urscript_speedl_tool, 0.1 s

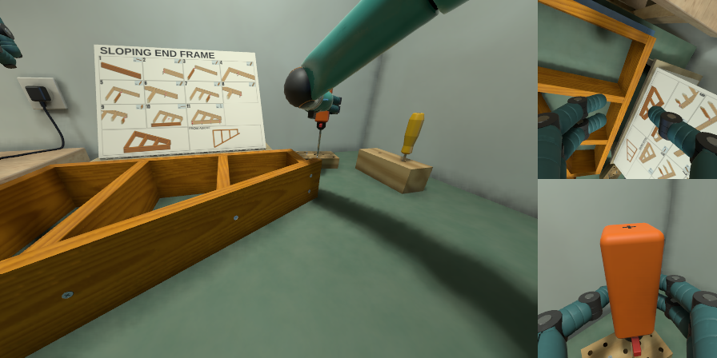R 168 33 611, 43 20 88, 90 -1 -44, 35, tips 0 -23 143, 12 29 147, -12 30 148. L -353 -56 282, -1 94 35, -49 -31 81, 44, tips 0 31 145, 12 -30 147, -12 -30 147. Base. Head 0 25. Camera 235, 0 42 91, 100 0 0

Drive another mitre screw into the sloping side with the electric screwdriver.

speedl(in_tool([-0.011, -0.002, 0.001, 0.00, 0.00, 0.00]), a=5) # right
rq_move(215) # right
set_thumb([0.000, 0.000, 0.000]) # right
set_index([0.000, 0.000, 0.000]) # right
set_middle([0.000, 0.000, 0.000]) # right
speedl(in_tool([0.000, 0.000, 0.000, 0.00, 0.00, 0.00]), a=5) # left
rq_move(167) # left
set_thumb([0.000, 0.000, 0.000]) # left
set_index([0.000, 0.000, 0.000]) # left
set_middle([0.000, 0.000, 0.000]) # left
set_base([0.000, 0.000, 0.00])
set_head([0.00, 0.00])
